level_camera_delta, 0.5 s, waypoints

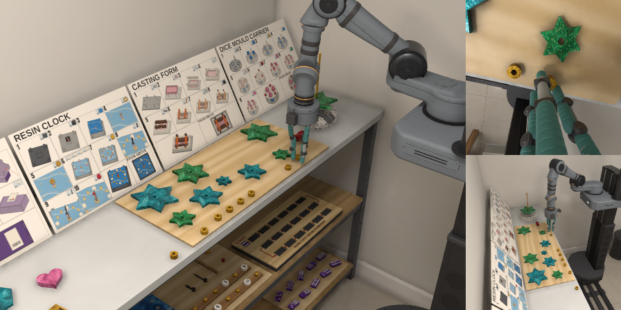R 228 1036 1696, 0 100 0, -35 0 94, 25. Base. Camera 1075, 0 52 85, 100 -1 0

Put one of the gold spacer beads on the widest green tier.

R532346620500530501498
